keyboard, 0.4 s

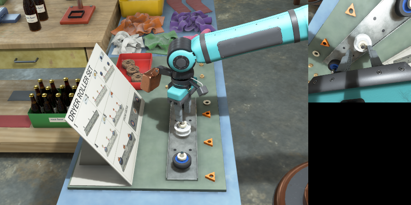R 45 778 960, 0 100 0, -56 0 -83, 42. Camera 882, -4 60 80, 100 7 0

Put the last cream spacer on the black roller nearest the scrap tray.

> d42 r1 w71
